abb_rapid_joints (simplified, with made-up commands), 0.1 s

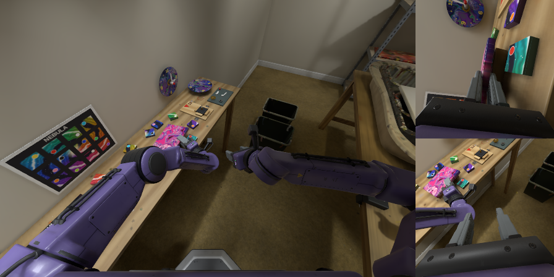R joints 79 58 90 138 14 80 47, 472 -105 188, 68 24 -70, 33 -94 0, 48. L joints 82 -15 26 53 15 106 21, 651 135 49, 74 67 -11, -4 -11 -99, 16. Torso joints 769. Base. Head 0 50. Camera 127 0 681, 64 0 -77, 0 -100 0
T_ROB_R: MoveAbsJ [79.3,58.5,89.6,138.1,13.8,80.2,47.0], v10, fine, tool0;
T_ROB_R: g_MoveTo 47.9;
T_ROB_L: MoveAbsJ [81.9,-14.7,26.1,52.9,14.9,106.1,21.0], v10, fine, tool0;
T_ROB_L: g_MoveTo 16.3;
Set_torso [769.2];
Set_base [0.0,0.0,0.0];
Set_head [-0.1,50.0];

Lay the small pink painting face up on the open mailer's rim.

T_ROB_R: MoveAbsJ [79.3,58.5,89.6,138.2,13.8,80.2,47.1], v10, fine, tool0;
T_ROB_L: MoveAbsJ [82.9,-14.5,26.3,54.0,15.0,106.4,21.0], v50, fine, tool0;
T_ROB_L: g_MoveTo 11.8;
